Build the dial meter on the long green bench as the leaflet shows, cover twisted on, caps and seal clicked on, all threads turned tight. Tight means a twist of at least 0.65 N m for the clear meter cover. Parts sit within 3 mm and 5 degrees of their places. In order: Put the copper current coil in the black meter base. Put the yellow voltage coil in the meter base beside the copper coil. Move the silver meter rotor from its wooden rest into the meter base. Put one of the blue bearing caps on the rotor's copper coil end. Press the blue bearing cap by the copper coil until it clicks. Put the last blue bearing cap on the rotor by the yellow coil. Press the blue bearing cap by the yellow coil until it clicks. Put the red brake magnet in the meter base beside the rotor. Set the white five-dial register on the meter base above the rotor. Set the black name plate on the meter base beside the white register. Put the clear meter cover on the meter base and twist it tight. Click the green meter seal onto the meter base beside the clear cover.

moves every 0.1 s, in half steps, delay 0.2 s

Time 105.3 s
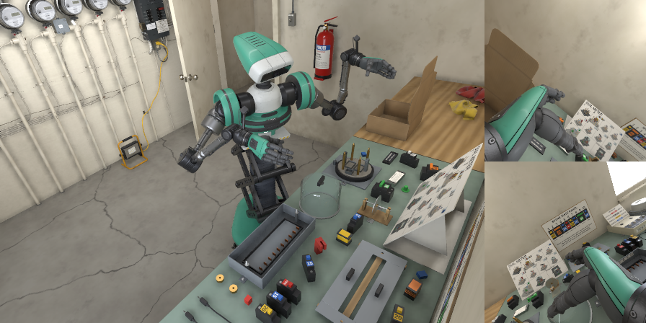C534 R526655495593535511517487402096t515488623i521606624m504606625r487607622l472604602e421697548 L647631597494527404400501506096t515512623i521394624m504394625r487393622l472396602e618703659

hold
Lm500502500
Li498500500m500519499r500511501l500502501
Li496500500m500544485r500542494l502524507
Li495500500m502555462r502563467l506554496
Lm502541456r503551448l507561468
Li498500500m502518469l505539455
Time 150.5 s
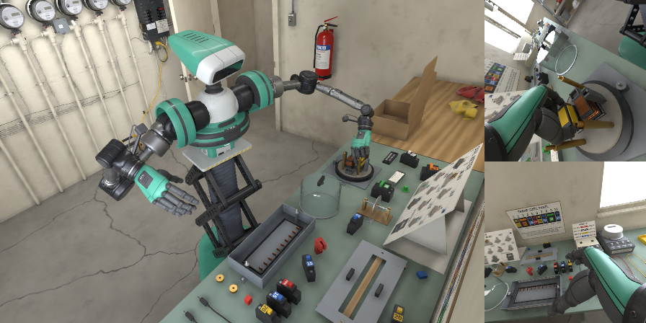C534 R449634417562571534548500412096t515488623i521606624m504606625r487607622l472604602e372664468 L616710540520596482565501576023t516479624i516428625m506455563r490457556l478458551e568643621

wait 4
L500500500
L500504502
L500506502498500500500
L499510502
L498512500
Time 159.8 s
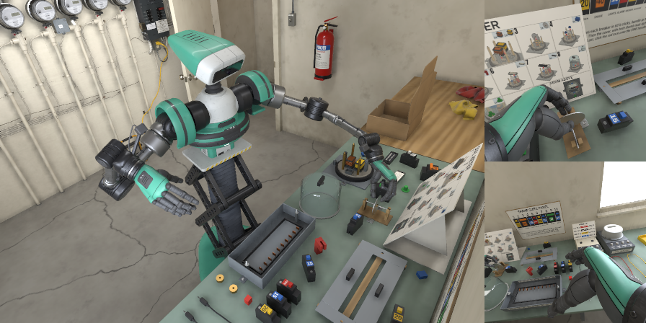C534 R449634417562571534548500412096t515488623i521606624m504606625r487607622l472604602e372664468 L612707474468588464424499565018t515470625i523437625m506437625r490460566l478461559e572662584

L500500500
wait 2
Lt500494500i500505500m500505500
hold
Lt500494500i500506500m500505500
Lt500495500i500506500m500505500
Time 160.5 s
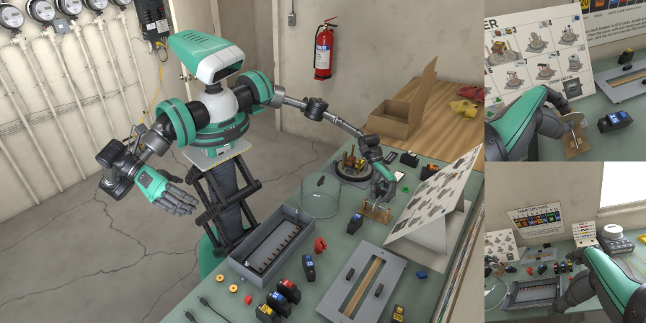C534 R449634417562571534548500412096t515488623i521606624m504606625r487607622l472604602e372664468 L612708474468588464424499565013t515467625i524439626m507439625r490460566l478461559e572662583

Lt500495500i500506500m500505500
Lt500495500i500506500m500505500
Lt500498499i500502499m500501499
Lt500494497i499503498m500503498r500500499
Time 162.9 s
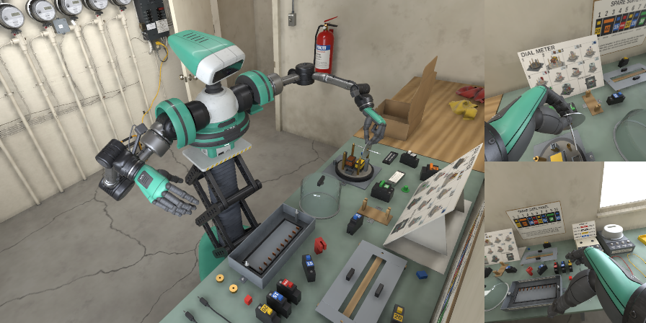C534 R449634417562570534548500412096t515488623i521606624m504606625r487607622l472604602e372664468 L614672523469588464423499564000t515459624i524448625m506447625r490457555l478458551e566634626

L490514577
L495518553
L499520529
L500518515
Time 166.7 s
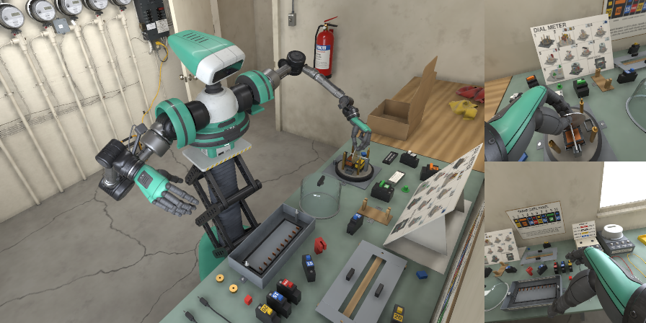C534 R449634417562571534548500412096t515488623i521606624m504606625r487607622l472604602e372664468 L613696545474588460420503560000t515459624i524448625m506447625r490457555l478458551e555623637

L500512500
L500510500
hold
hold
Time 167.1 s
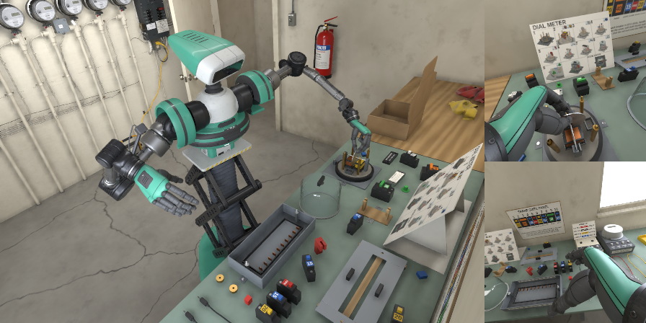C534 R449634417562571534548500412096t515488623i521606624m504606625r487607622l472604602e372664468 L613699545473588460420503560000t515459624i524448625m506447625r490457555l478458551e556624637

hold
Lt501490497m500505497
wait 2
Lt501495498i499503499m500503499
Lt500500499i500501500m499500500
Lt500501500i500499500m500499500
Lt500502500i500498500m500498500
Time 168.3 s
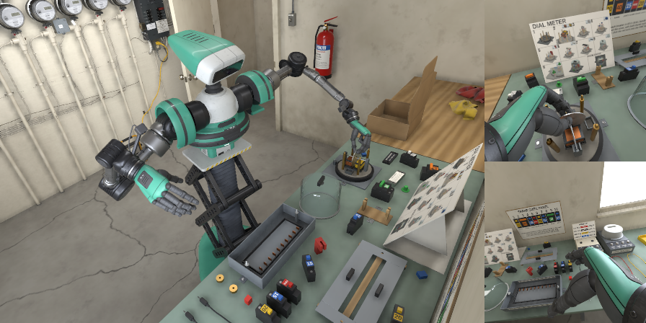C534 R449634417562571534548500412096t515488623i521606624m504606625r487607622l472604602e372664468 L613699545473588460420503560002t515462624i524445625m506445625r490457555l478458551e556624637

Lr500502507l501502506
Lr500500504l501501503
Li500499500r500500504l500500503
Ll500500502
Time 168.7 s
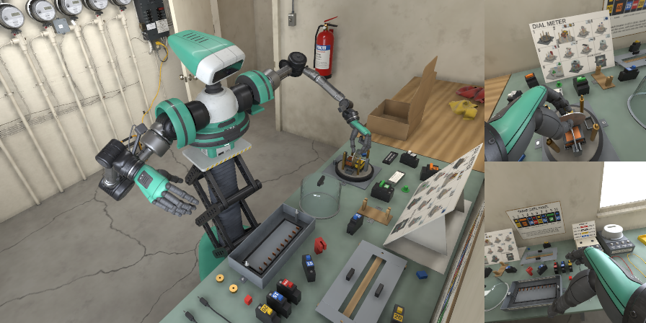C534 R449634417562571534548500412096t515488623i521606624m504606625r487607622l472604602e372664468 L613699545474588460420503560014t515467624i524439625m506438625r490459560l478460554e556624637

Lr500500502
Lt500501500r500500502
Ll501500501
Lr500501501
L498490500r500501501
L498478500l500501501
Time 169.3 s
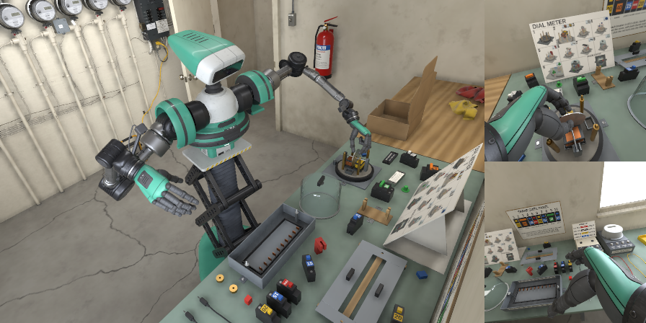C534 R449634417562571534548500412096t515488623i521606624m504606625r487607622l472604602e372664468 L613699545474588460420503560016t515469624i524438625m506438625r490459565l478460559e556624637

L500460500
L500448500
L500438500
L500440500
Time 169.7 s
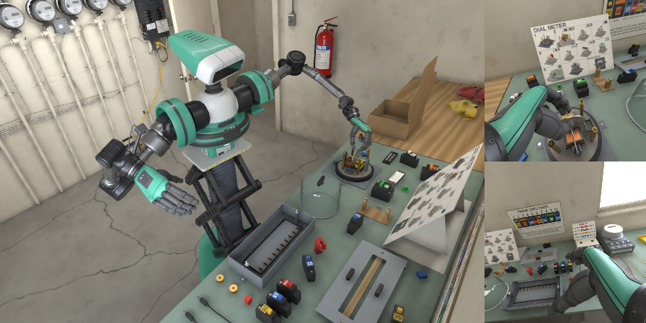C534 R449634417562571534548500412096t515488623i521606624m504606625r487607622l472604602e372664468 L613694545474588460420503560016t515469624i524438625m506438625r490460566l478461560e555623638

L500452500
L498468499
L498484500
L500494500
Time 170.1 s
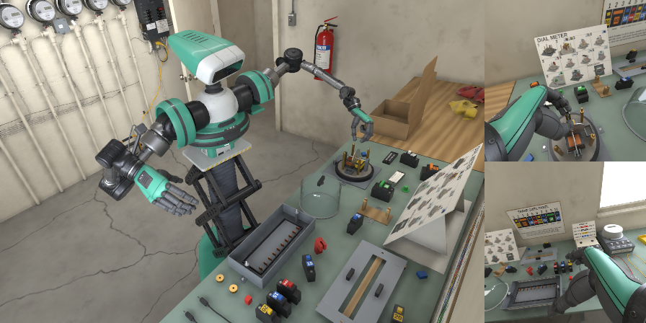C534 R448634417562571534548500412096t515488623i521606624m504606625r487607622l472604602e372664468 L613683545474588460420503560016t515469624i524438625m506438625r490460566l478461560e552620639

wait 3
Lt500501501i500498501
Lt499510502i499487503m499506496
Lt500525503i498472503m499518477
Lt500536500i496464499m500519460
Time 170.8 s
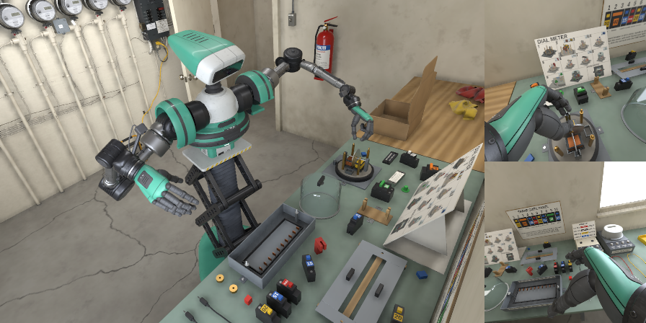C534 R449634417562571534548500412096t515488623i521606624m504606625r487607622l472604602e372664468 L613682544473588460420503560016t515469624i524438625m506438625r490460566l478461560e552619639

Lt501533497i493470496m501509461
Li494484495m501502476
hold
Li498497499m500500495
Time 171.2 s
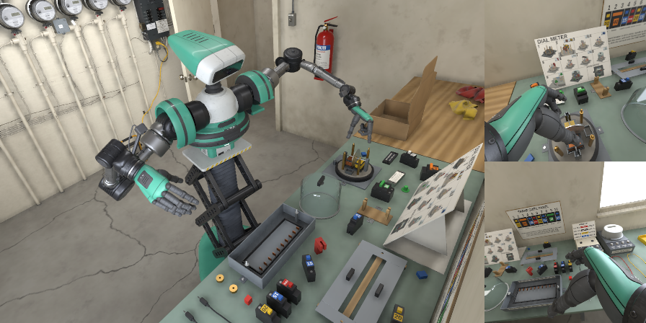C534 R449634417562571534548500412096t515488623i521606624m504606625r487607622l472604602e372664468 L613682544473588460420503560059t515503626i519400626m506458586r490460566l478461560e552619639

Lm500499496
L504502507501496498500t500495501i499505500
L509506518503492497500t500489501i500512501
L518516537507484496500t500487501i500512501
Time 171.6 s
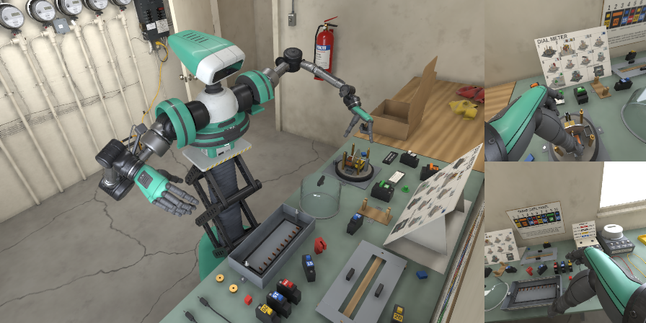C534 R449634417562571534548500412096t515488623i521606624m504606625r487607622l472604602e372664468 L613682544473588460420503560070t515512623i515396624m506457575r490460566l478461560e552619639

L527526557511474495500t500488500i500507499
L536538578517464494500t500489500i500507499
L544550592521456495500t500488500i500510500
L549556595523452494500t500488500i500511500e508428457
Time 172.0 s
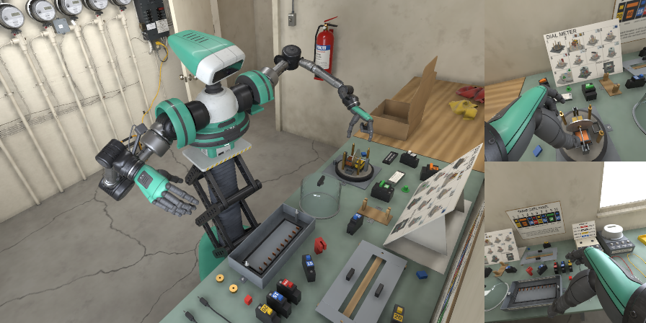C534 R449634417562571534548500412096t515488623i521606624m504606625r487607622l472604602e372664468 L616685551480590462414503551050t515498625i515410626m506456574r490460566l478461560e550615640

L548556591522454497500t500489500i500512500e517450454
L545554581520460497500t500491500i500512500e519490477
L542550576518464498500t500492500i500506500
L537540563514468499500t500498500i500505500
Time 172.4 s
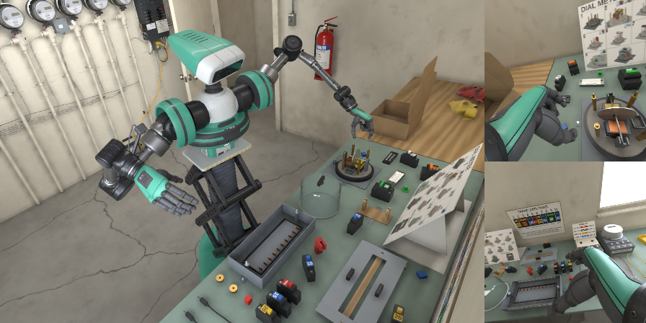C534 R448634417562571534548500412096t515488623i521606624m504606625r487607622l472604602e372663468 L626696570494596471403501523030t515484625i515422626m506456574r490460566l478461560e550603633

L526528545510478499500t500497500
L515518525506488500500t500498499i500505499
L505506511504494499500t500499500i500501500
L500502502t500499500
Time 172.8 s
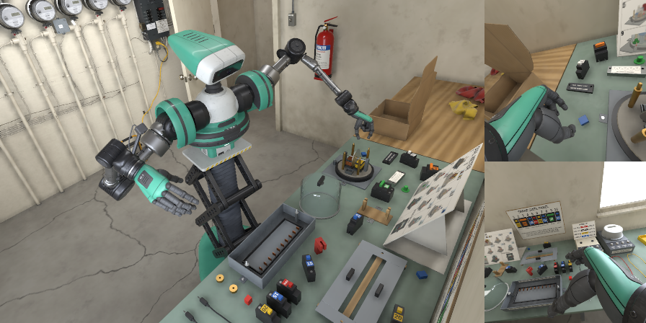C534 R449634417562571534548500412096t515488623i521606624m504606625r487607622l472604602e372664468 L633705583499598480400500502020t515478625i515430626m506456574r490460566l478461560e553607633

hold
hold
hold
hold
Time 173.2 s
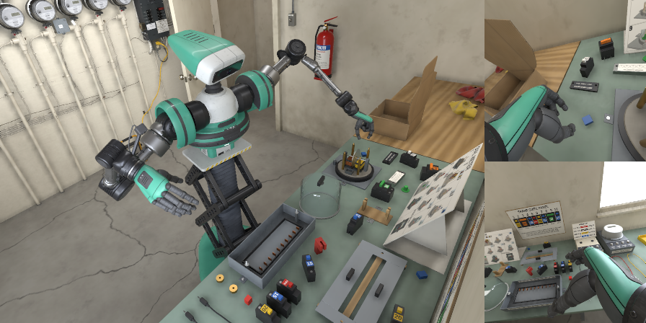C534 R448634417562571534548500412096t515488623i521606624m504606625r487607622l472604602e372664468 L634706585500598482400500499018t515476624i515431626m506456574r490460566l478461560e553608634

hold
L499506496
L500516492
L500530484
L501542479
L500550475500502502500
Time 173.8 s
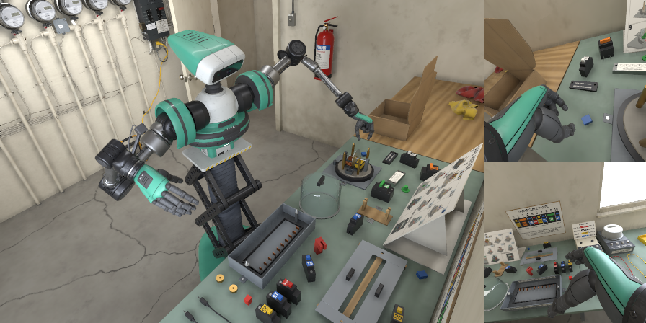C534 R448634417562571534548500412096t515488623i521606624m504606625r487607622l472604602e372664468 L634707584500598482400500499017t515476624i515431626m506456574r490460566l478461560e554610634

L500552475
L499548480
L500540485
L500530492
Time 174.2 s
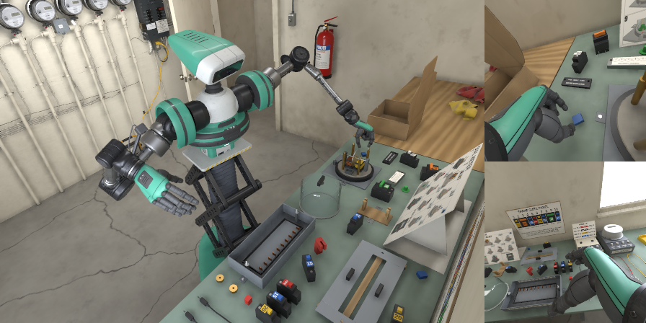C534 R449634417562571534548500412096t515488623i521606624m504606625r487607622l472604602e372664468 L634717579499598482400499500017t515476624i515431626m506456574r490460566l478461560e558618633

L501522496
L500516498
L500510498
hold
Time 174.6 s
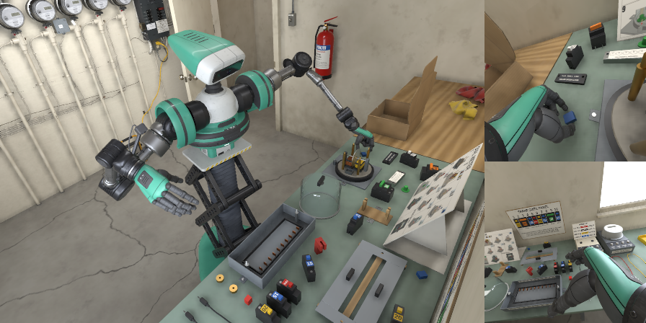C534 R449634417562571534548500412096t515488623i521606624m504606625r487607622l472604602e372663468 L634724577499598482400499500017t515476624i515431626m506456574r490460566l478461560e561624632

hold
L500500500
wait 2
Lt500495500i500506500
hold
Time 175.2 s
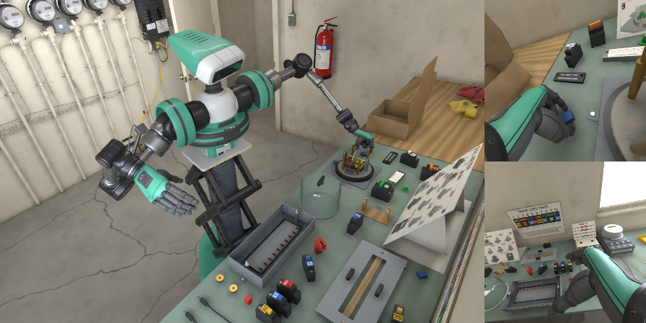C534 R449634417562571534548500412096t515488623i521606624m504606625r487607622l472604602e372663468 L634725577499598482400499500017t515476624i515431626m506456574r490460566l478461560e561625631

Lt500495500i500506500
Lt499496500i500507500
Lt499496500i500507500
Lt500499500i500503499
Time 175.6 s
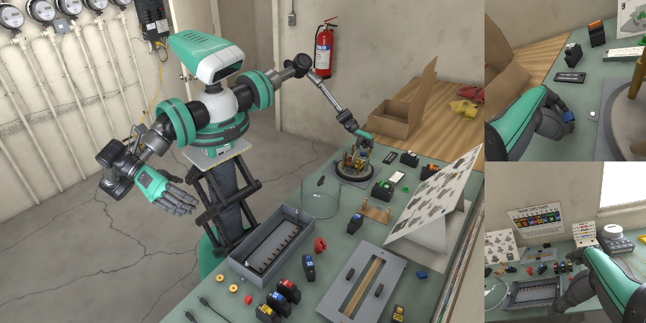C534 R449634417562571534548500412096t515488623i521606624m504606625r487607622l472604602e372664468 L634725577499598482400499500009t515471624i515437626m506456574r490460566l478461560e561625631

Lt501494498i501507497m500500499r500500499l501500499
Lt502488496i502511495m500500497r500500497l501500497
Lt502484495i503514495
Li502513496m500500497r500500497l501500497
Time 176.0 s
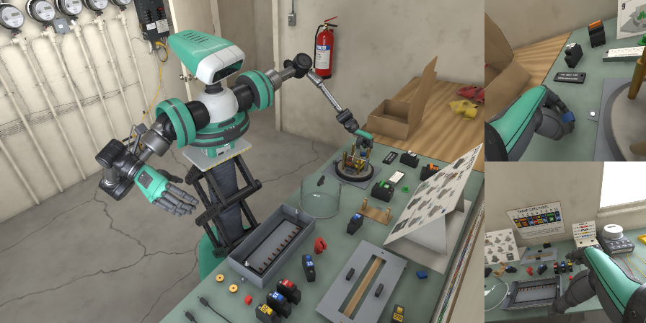C534 R449634417562571534548500412096t515488623i521606624m504606625r487607622l472604602e372664468 L634725577499598482400499500008t515471625i516440625m506456574r490460566l479461559e561625631

Lm500500497r500500497l501499497
Lt501486496m500500497
Li502514495m500500497r500500497l500500498
Lm500500497r500499497l500500498
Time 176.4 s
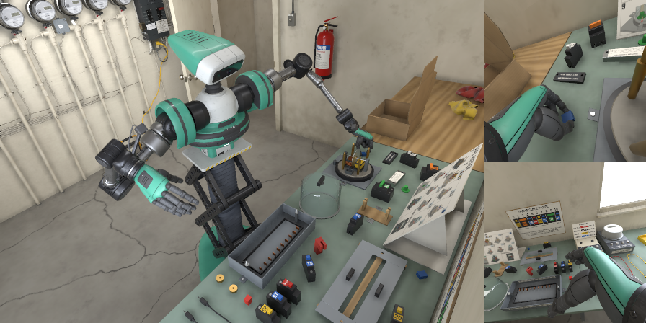C534 R449634417562571534548500412096t515488623i521606624m504606625r487607622l472604602e372664468 L634725577499598482400499500007t515469624i515440626m506456570r490460562l479461555e561625631

hold
L500498500m500500497r500499498l500499498
L500490500
L500478498m500500497r500499498
L499456494
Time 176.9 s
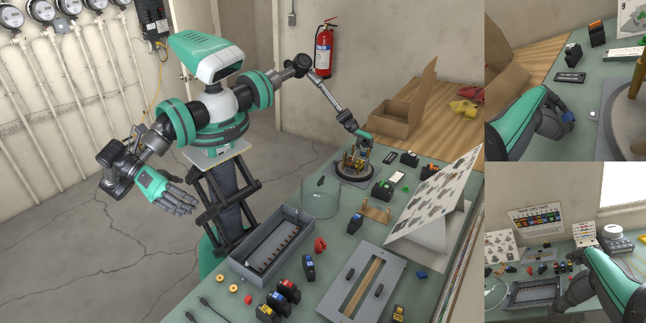C534 R449634417562571534548500412096t515488623i521606624m504606625r487607622l472604602e372664468 L634725577499598482400499500007t515470624i516440625m506456566r490459558l479460553e561625631

L495434489500502500500m500499498l500499499
L489412480500508500500r499499499
L480400470500514500500
L469396460500522500500
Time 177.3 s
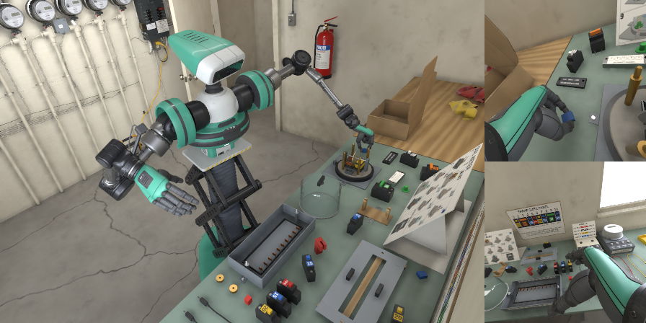C534 R449634417562571534548500412096t515488623i521606624m504606625r487607622l472604602e372664468 L634717576499598482400499501007t515470624i516440625m506456563r490458557l478459552e559620632

L457400453500528500500
L443410446500536502500
L432426443499542502500
L423454441499546502500
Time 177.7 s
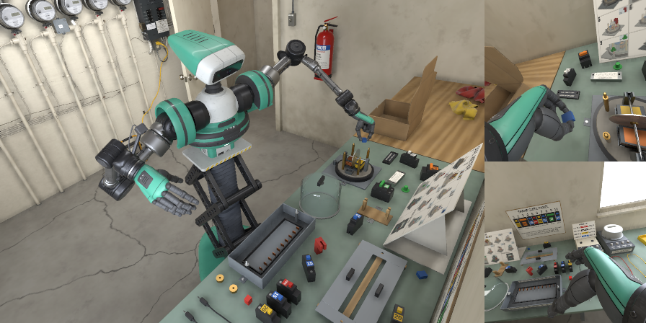C534 R449634417562571534548500412096t515488623i521606624m504606625r487607622l472604602e372663468 L628697568497598483401500514007t515470624i516440625m506455563r490458556l478459551e553608634

L420482446498548500500
L427516455500546500500
L438542468500542500500
L455556478499532502500
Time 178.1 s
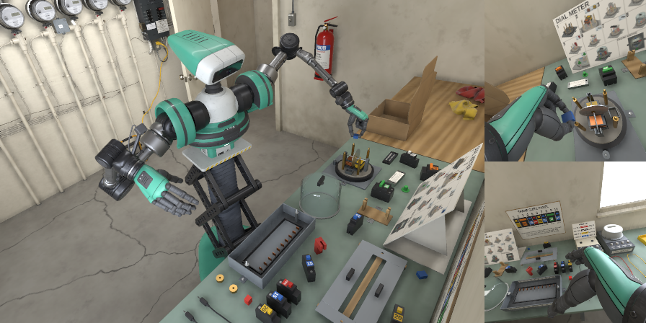C534 R448634417562571534548500412096t515488623i521606624m504606625r487607622l472604602e372663468 L613686557492598484410499543007t515470624i516440625m506455563r490458556l478459551e547601635

L470554489499522502500
L485542498500512502500
L494526500500506500500
hold
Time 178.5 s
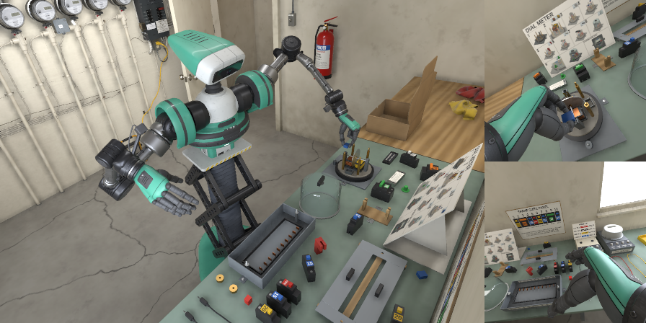C534 R449634417562571534548500412096t515488623i521606624m504606625r487607622l472604602e372664468 L603696552488598487422499563007t515470624i516440625m506455563r490458556l478459551e550605635

L500504500
hold
hold
hold
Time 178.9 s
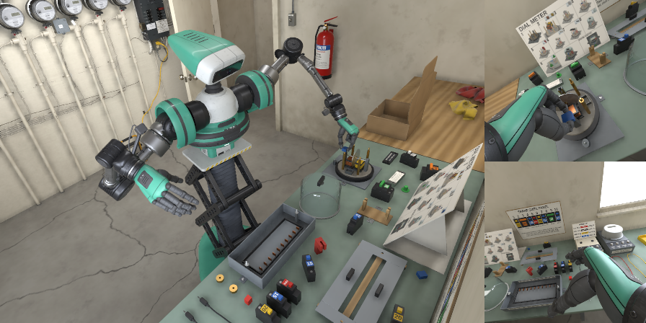C534 R449634417562571534548500412096t515488623i521606624m504606625r487607622l472604602e372663468 L602699552487598487424499565007t515470624i516440625m506455563r490458556l478459551e551607635

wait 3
L500502500
L500504500
L500508498502498500500
L500510498
L500514500
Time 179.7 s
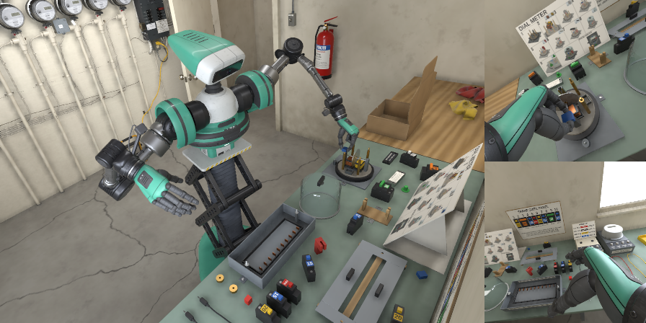C534 R449634417562571534548500412096t515488623i521606624m504606625r487607622l472604602e372664468 L602700552487598487424499565007t515470624i516440625m506455563r490458556l478459551e551607635

L500512500
L500510500
hold
L500508500500500500500
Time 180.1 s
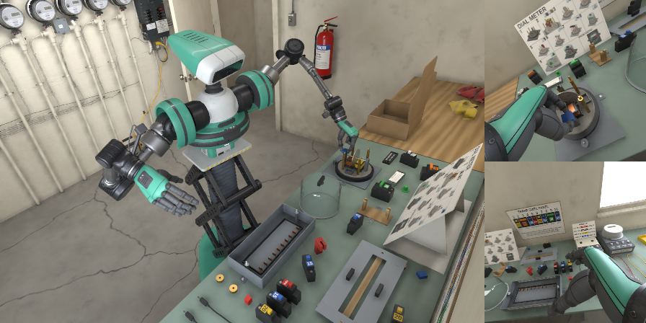C534 R448634417562571534548500412096t515488623i521606624m504606625r487607622l472604602e372663468 L602702552488598487424499564007t515470624i516440625m506455563r490458556l478459551e552608634

hold
Lt502485496i502512496r500499500
hold
hold
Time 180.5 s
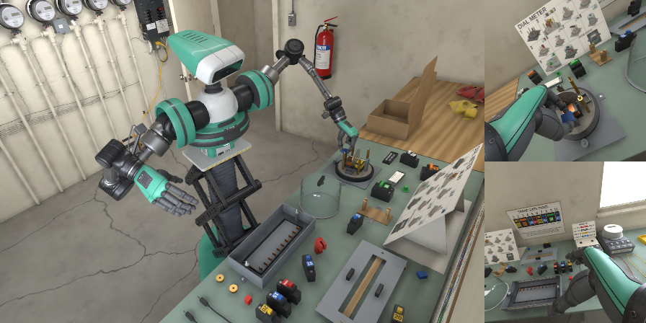C534 R448634417562571534548500412096t515488623i521606624m504606625r487607622l472604602e372664468 L602702552488599487424499564008t515471624i516441625m506455563r490458556l478459551e552608634

L500500500
L500496500
L500494500
L500490500
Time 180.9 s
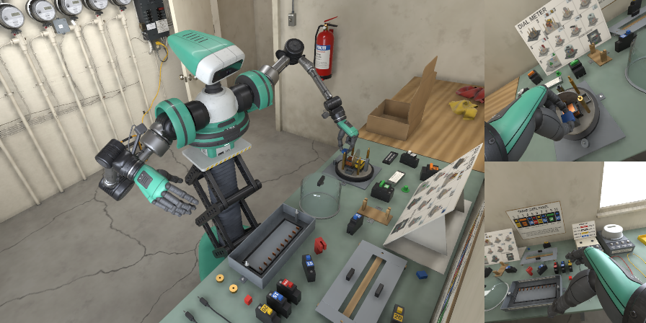C534 R448634417562571534548500412096t515488623i521606624m504606625r487607622l472604602e372664468 L602702552488598487424499564008t516470624i516441625m506455563r490457556l478459551e552608634

L500488500
L500488500
L500492500
L500494500
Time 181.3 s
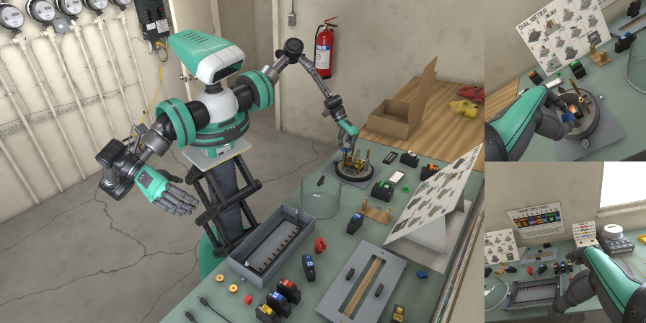C534 R449634417562571534548500412096t515488623i521606624m504606625r487607622l472604602e372663468 L602700552488598487424499564007t516470624i516440625m506455563r490457556l478459551e552607635

hold
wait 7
L500502500
L502504500
L502506500501500498500
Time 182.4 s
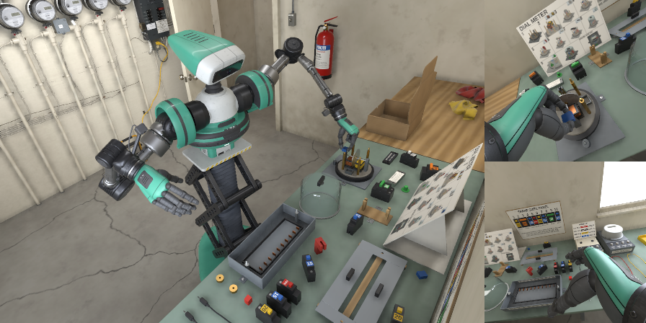C534 R449634417562571534548500412096t515488623i521606624m504606625r487607622l472604602e372663468 L602699552488598487424499564007t516470624i516440625m506455563r490457556l478459551e551606635

L502506500
L500508500
L500512500
L500514500
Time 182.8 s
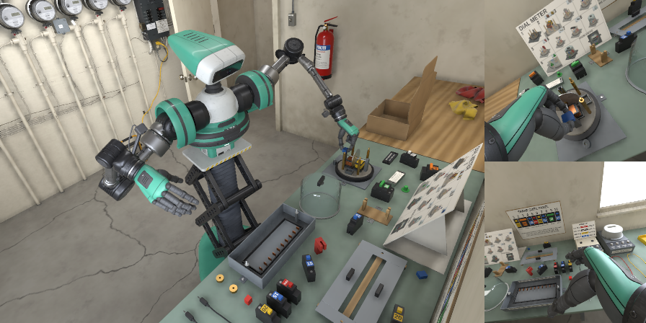C534 R449634417562571534548500412096t515488623i521606624m504606625r487607622l472604602e372664468 L602700552489599488424499565007t516470624i516440625m506455563r490457556l478459551e552607634

L500512500
L500508502
L500504500
hold
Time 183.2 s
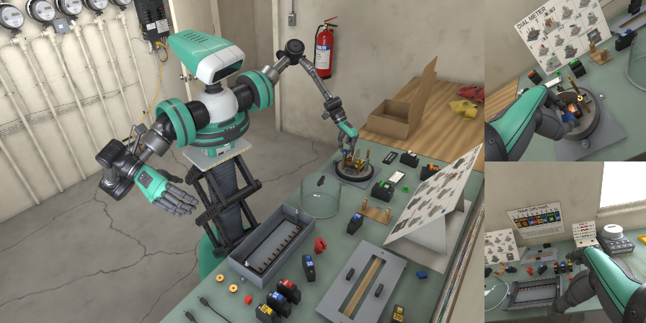C534 R449634417562571534548500412096t515488623i521606624m504606625r487607622l472604602e372664468 L602703552489599488424499565007t516470624i516440625m506455563r490457556l478459551e553608634

L500500500
hold
hold
hold
Lt501489497i501509497
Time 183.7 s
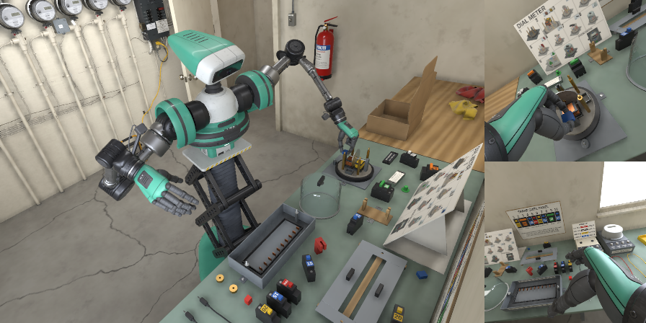C534 R448634417562571534548500412096t515488623i521606624m504606625r487607622l472604602e372664468 L602703552489599488424499564007t516470624i516440625m506455563r490457556l478459551e553609634

Lt500496499i500503499
Lt500501500i500499500
Lt500502500i500499500
Lt500502500i500499500
Lt500502500i500498500
Lt500504500i500496500
Lt500503500i500496500m500500501r500500501l500500501
Lt500501500i500496500m500501505r500502503l500500503
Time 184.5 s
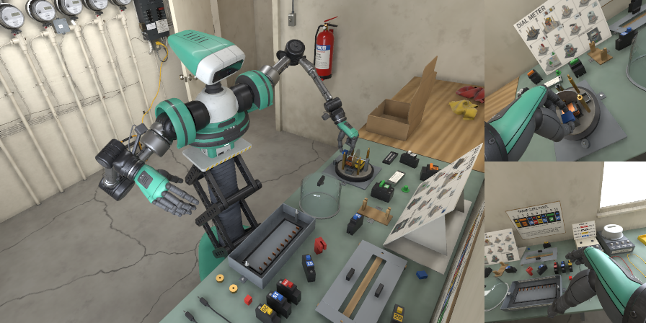C534 R449634417562571534548500412096t515488623i521606624m504606625r487607622l472604602e372664468 L602703552489599488424499564012t516473624i515437626m506455563r490457556l478459551e553609634

Lm500501506r500503504l500501503
L500498500m500501504r500503504l501502505
L500490500m500502505r500501506l501501503
L500480500l500500503
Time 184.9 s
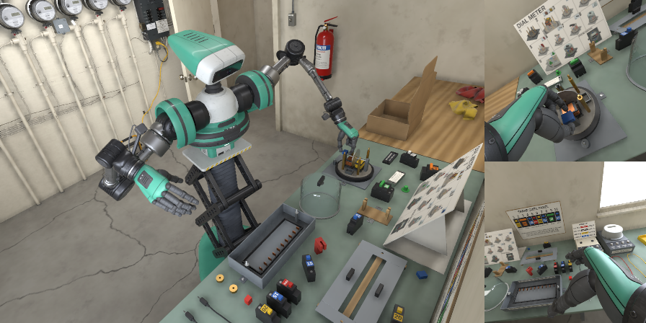C534 R449634417562571534548500412096t515488623i521606624m504606625r487607622l472604602e372663468 L602703552489599488424499564015t516475624i515432626m506456568r490460560l478459554e553609634

L500474500m500501504l500500502
L496474501r500500502
L491482506m500499502l501500501
L485492514l501500501
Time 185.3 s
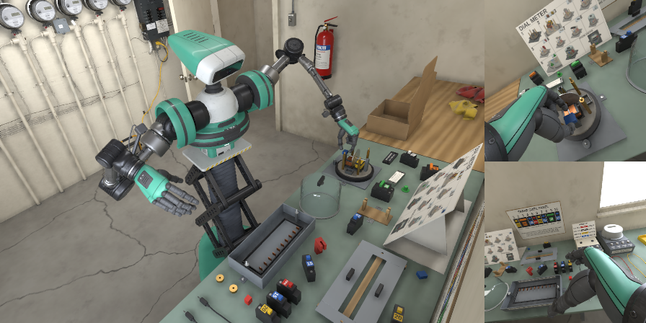C534 R449634417562571534548500412096t515488623i521606624m504606625r487607622l472604602e372663468 L602700552489599488424499564014t516474624i516432626m507458572r490460565l478460558e552607634

L480500518
L480500518m500499501
L488500511l500501501
hold
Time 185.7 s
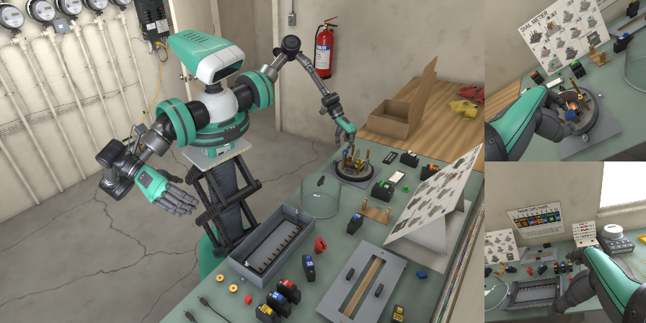C534 R449634417562571534548500412096t515488623i521606624m504606625r487607622l472604602e372663468 L599698555489599488424499564015t516474624i516432626m507457573r490460566l479460559e549603635

hold
hold
hold
L500506498
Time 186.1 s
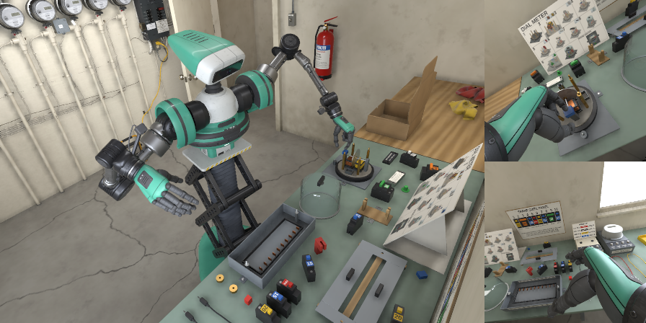C534 R449634417562571534548500412096t515488623i521606624m504606625r487607622l472604602e372664468 L598698556489599488424499564015t516474624i516432626m507456574r490460566l479461560e547602636

L500514498
L500518498
L500520498
L498522500
